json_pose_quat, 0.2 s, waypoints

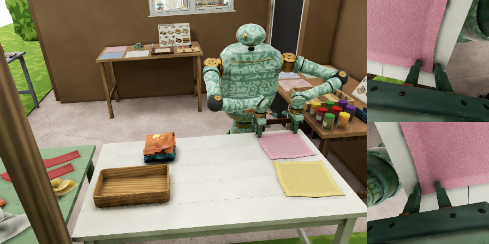R 316 10 816, 5 1 -100, 100 -2 5, 30. L 305 235 816, 5 0 -100, -100 0 -5, 30. Base. Camera 1763 -508 1736, -88 4 -48, 7 100 -5
{"right": {"position": [0.316, 0.010, 0.816], "rotation": [0.014, 0.712, 0.701, 0.020], "gripper": 0.030}, "left": {"position": [0.305, 0.235, 0.816], "rotation": [0.017, -0.706, 0.708, -0.018], "gripper": 0.030}, "base": [0.000, 0.000, 0.000]}

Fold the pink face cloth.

{"right": {"position": [0.316, 0.010, 0.813]}, "left": {"position": [0.305, 0.235, 0.814]}}
